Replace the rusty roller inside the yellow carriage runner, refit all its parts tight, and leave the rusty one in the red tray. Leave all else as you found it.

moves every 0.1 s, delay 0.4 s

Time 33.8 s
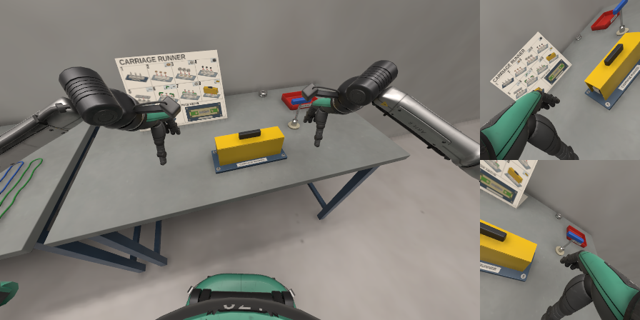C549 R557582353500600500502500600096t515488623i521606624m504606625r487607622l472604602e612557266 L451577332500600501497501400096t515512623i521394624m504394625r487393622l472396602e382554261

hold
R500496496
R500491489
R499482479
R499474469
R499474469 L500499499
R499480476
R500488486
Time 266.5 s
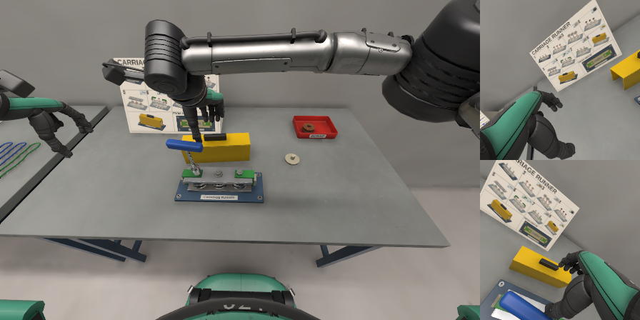C549 R474567332500600502507498600075t514503624i521593625m504593625r487594621l473594608e558515298 L399567325500600500513500401072t515497624i524410625m506410625r490460566l478461559e372532222

R476500522500487500500t502498500
R487500528500487501500t503500500
R502500528500487501500t503501500
R514500523501487501500
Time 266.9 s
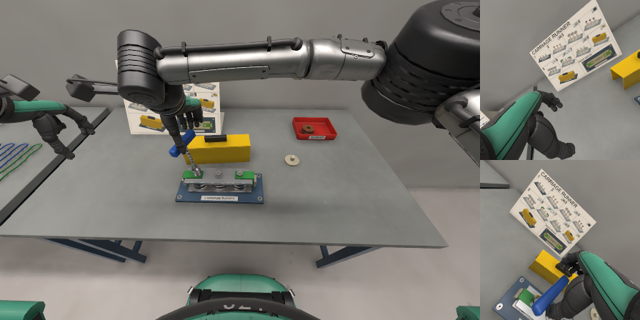C549 R463568330501600501489499599078t513501624i521593625m504593625r487594621l473594608e552517299 L399568326500600500513500401072t515497624i524410625m506410625r490460566l478461559e372532223

R522499513501487501500t501502500
R525500501500487501500t499502500e535500500
R522500487500487500500
R516500476500487500500
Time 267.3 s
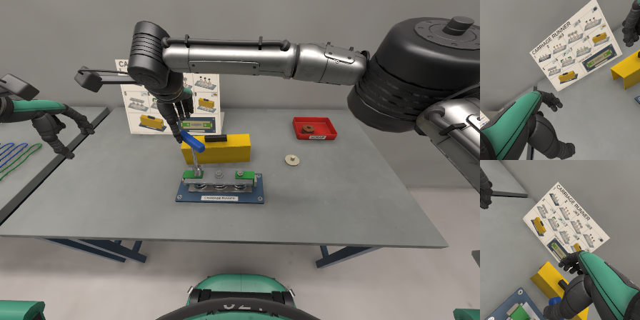C549 R460568342501600501468499595079t516499624i521593625m504593625r487594621l473594607e552520299 L399568326500600500513500401072t515497624i524410625m506410625r490460566l478461559e372532222

R503499469500487500500t498500500
R491500467500487500500
R479500472499487500500t499499500
R471500481499488500500t500498500
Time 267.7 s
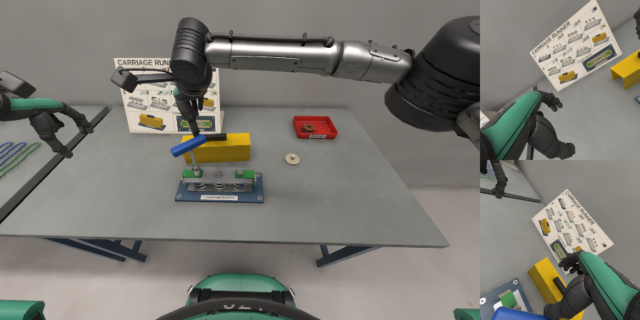C549 R468567337500600501450499587077t516502624i521593625m504593625r487594621l473594607e565520298 L399567325500600500513500401072t515497624i524410625m506410625r490460566l478461559e372532222

R467501494499487500500t501498500
R468500506500487500500e473503502
R476500517500487500500t502500500e479504501
R487500524500487501500e487507501
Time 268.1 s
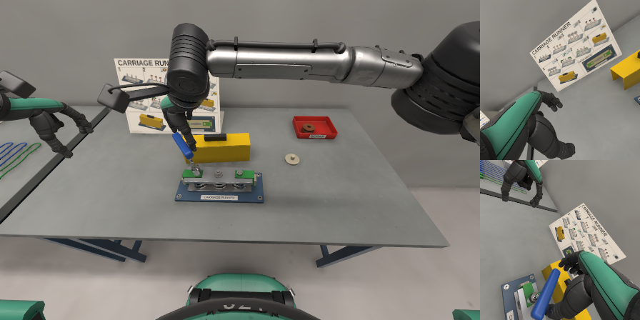C549 R463568327500600501436499577077t513501624i521593625m504593625r487594621l473594607e565521299 L399567325500600500513500401072t515497624i524410625m506410625r490460566l478461559e372532222

R501500525500488501500t501502501
R513500521501488501500
R523500512501487501500
R527500500500487500500t499501500
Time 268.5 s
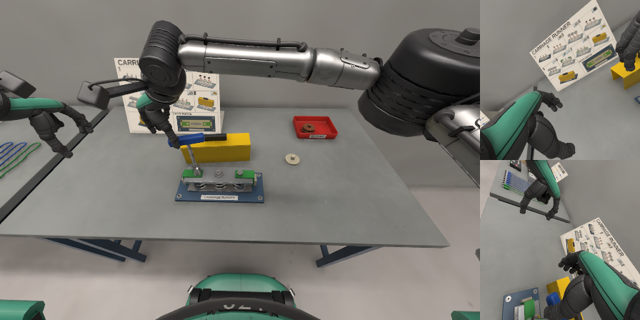C549 R451568332501600500421501561080t515499624i521593625m504593625r487594621l473594607e554523300 L399567325500600500513500401072t515497624i524410625m506410625r490460566l478461559e372532222

R525500486500487500500
R520500475500487500500t499500499
R510500471500487500500t499499499
R501499471499487500500t499500499i500497500m500497500r500497500l500499501e507501499
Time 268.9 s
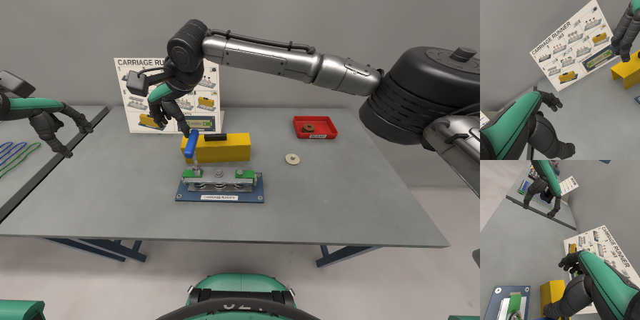C549 R458568337500600501411500545077t516501625i521593625m504593625r487594621l473594607e561527300 L399567325500600500513500401072t515497624i524410625m506410625r490460566l478461559e372532222

R496500476499487499500t500503500i500498500m500499500
R496500482500487499500t501511501i500494501m500496500r500494500l500496501
R497500487500487500500t502521500i499489501m500494500
R498500489499487500500t502522499i499488500m500493500r500495500l500495501
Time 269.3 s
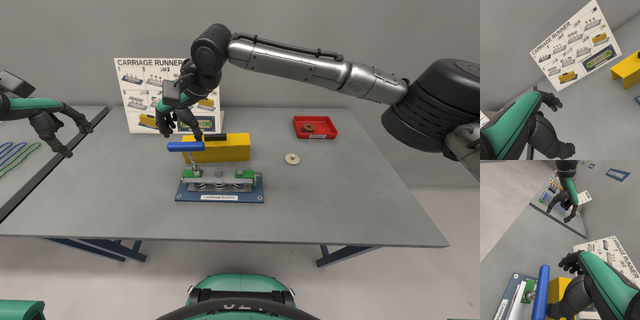C549 R463568326500600501404500527076t514502624i521593625m504593625r487594621l473594608e568529299 L399567325500600500513500401072t515497624i524410625m506410625r490460566l478461559e372532222

R498500490499487500500t502521497i500489499m500493499
R498500491500487500500t501511498i500495499m500497499
R499499492500487500500t499486500i501503499m500497500r500496500l500497500
R499499494500488500500i500502500m500496501r500494500l500495500
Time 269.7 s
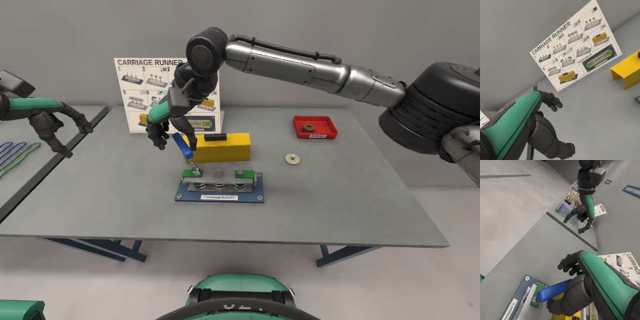C549 R462568319501600501400501507051t515518625i521582626m504587625r487588621l473589609e567531299 L399567325500600500513500401072t515497624i524410625m506410625r490460566l478461559e372532222

R499500497500492500500t499485501
R501500500500498500500t500500501i500497500m500498500r500498500
R509500505500505500500t500502500i500499500r500496500l500497500
R517501509500510500500t501509500i500497500m500499500r500494500l500495500e518496497
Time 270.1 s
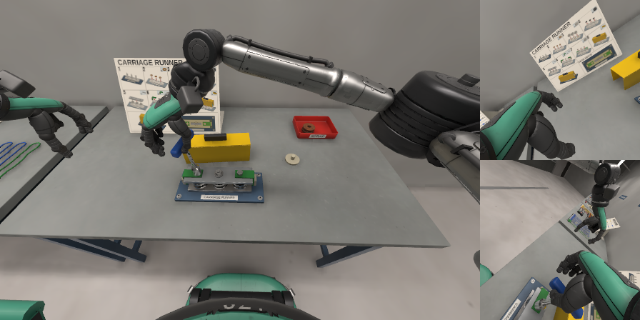C549 R462568316501600501401501488050t515516624i521580625m504582625r487583621l473584609e565533300 L399567325500600500513500401072t515497624i524410625m506410625r490460566l478461559e372532222

R516501517500513500500t501517497i500493499m500495499e516495497
R510501522500514500500t500504500i500496500m500495500r500497500e509495498
R504501516500510500500t500502500m500499500
Rt500508499i500494500m500497500
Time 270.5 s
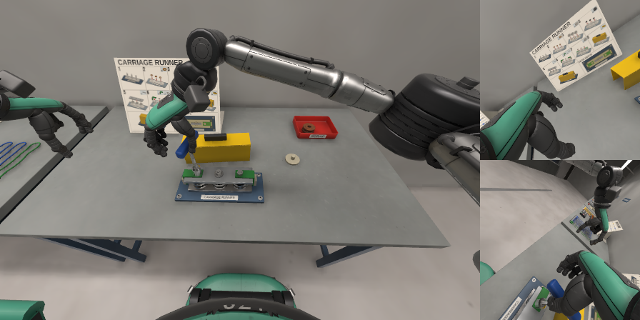C549 R465568318501600501400501493049t515515624i521578625m504580625r487578621l473580609e569533299 L399567325500600500513500401072t515497624i524410625m506410625r490460566l478461559e372532222

Rt500497500i500501500m500499500
hold
Rt499492501
R500500500
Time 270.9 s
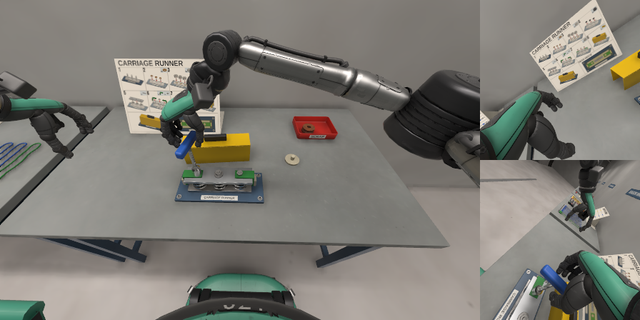C549 R467569324500600500400500507036t515523624i521573625m504576625r487575621l473577609e571532299 L399567325500600500513500401072t515497624i524410625m506410625r490460566l478461559e372532222

hold
R499500500
hold
hold
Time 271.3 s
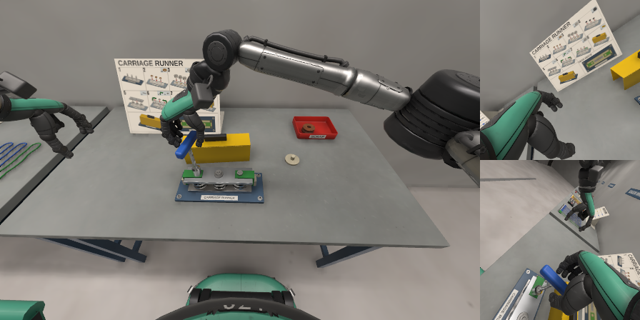C549 R467569324501600501400501507040t515520624i521575625m504575625r487575621l473577609e571532299 L399567325500600500513500401072t515497624i524410625m506410625r490460566l478461559e372532222

hold
R500500500500502500500t500501500r500498500l500498500
R499500500500505500500t501508499i500497500m500498500
R499499499499509500500t500502500i500499500
R499499499499512500500t500506499i500497500
R499500500500510500500t501514497i500492499m500496499
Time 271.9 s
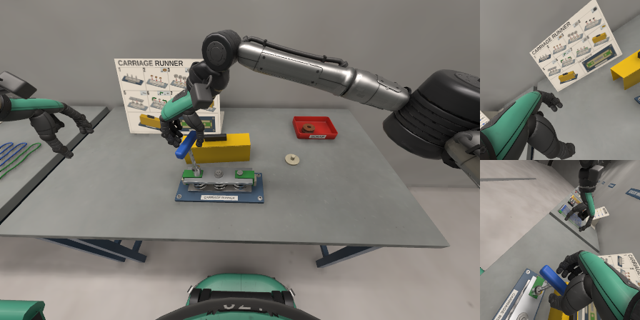C549 R467569324501600501400501507040t515519624i521575625m504575625r487575621l473577609e571532299 L399567325500600500513500401072t515497624i524410625m506410625r490460566l478461559e372532222

R499500500500507500500t500500501i500498500m500498500r500498500l500497500
R499499500500504500500t500500501i500496500m500496500r500495500l500495500
R500499500t499492502i500499501m500497501l500495500
Rt499500500i500500501m500501500r500496500l500496500
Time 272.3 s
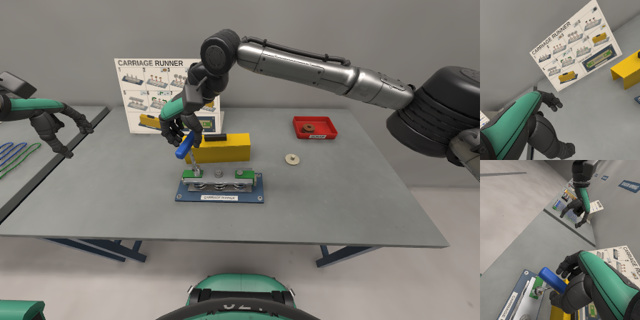C549 R467569324501600500402501519034t515524624i521573625m504573625r487573621l473575609e571531299 L399567325500600500513500401072t515497624i524410625m506410625r490460566l478461559e372532222

Rt501511498i500496499m500499500
Rt502521494i500491497m500496498
Rt500500501i500497500m500498500r500499500l500498500
Ri500502501m500496501r500496500l500495500
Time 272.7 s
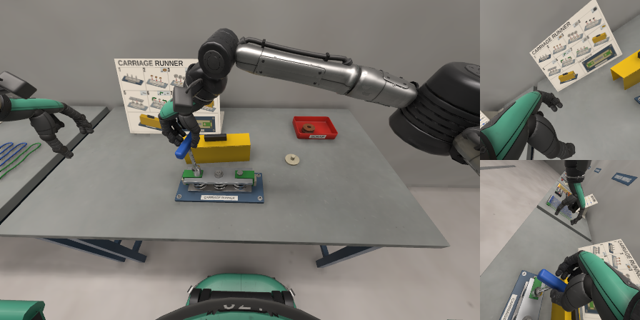C549 R466569324501600500403501525027t515526624i521568625m504569625r487569621l473571609e571530298 L399567325500600500513500401072t515497624i524410625m506410625r490460566l478461559e372532222

Rt500499501i500499500m500501501l500496500
Rt501515496i500493498m500496499r500495500l500496500
Rt503527490i499486496m500494497l500497500
Rt503526489i499486495m500493497r500496499l500498500
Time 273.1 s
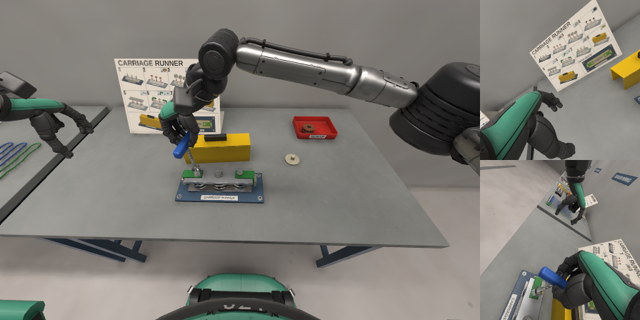C549 R466569324501600500403501525017t516534623i521566625m504567624r487567621l473569609e571530298 L399567325500600500513500401072t515497624i524410625m506410625r490460566l478461559e372532222

R500500500500502500500i499485495m500494498r501495498
R500500500500512500500t502523490
R501499500500523500500
R501499499500529500500
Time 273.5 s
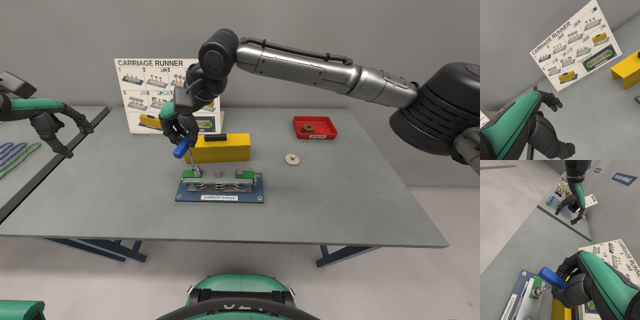C549 R466569324501600500403501525015t516534624i521565625m504565624r487564622l473564609e571530298 L399567325500600500513500401072t515497624i524410625m506410625r490460566l478461559e372532222

R500499499500530500500t503524490l500498500e494484500
R499499500500530500500t504525490i500488497r500495499
R500499500500530500500
R500499500500530500500t507527489i500492497m500496499r500494498
